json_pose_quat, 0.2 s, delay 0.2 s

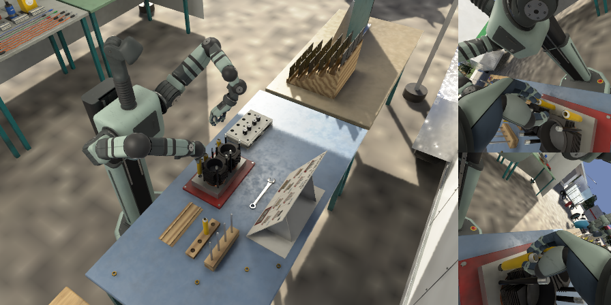R 322 92 179, -1 1 -100, -52 85 2, 16, tips 12 25 104, 20 52 105, 6 55 105, -8 36 47. L 323 262 282, -2 0 -100, 50 87 -1, 28, tips 13 -19 104, 19 -60 106, 5 -60 105, -8 -34 55. Base. Camera 1061 -746 1428, -38 56 -74, 84 55 -1
{"right": {"position": [0.322, 0.092, 0.179], "rotation": [0.003, 0.270, -0.963, -0.007], "gripper": 0.016, "thumb": [0.012, 0.025, 0.104], "index": [0.020, 0.052, 0.105], "middle": [0.006, 0.055, 0.105], "ring": [-0.008, 0.036, 0.047]}, "left": {"position": [0.323, 0.262, 0.282], "rotation": [0.011, -0.259, -0.966, 0.003], "gripper": 0.028, "thumb": [0.013, -0.019, 0.104], "index": [0.019, -0.060, 0.106], "middle": [0.005, -0.060, 0.105], "ring": [-0.008, -0.034, 0.055]}, "base": [0.000, 0.000, 0.000]}

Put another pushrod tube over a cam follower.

{"right": {"position": [0.321, 0.091, 0.171], "rotation": [-0.008, 0.265, -0.964, -0.003], "gripper": 0.000, "thumb": [0.013, 0.037, 0.101], "index": [0.019, 0.047, 0.103], "middle": [0.005, 0.047, 0.102]}}
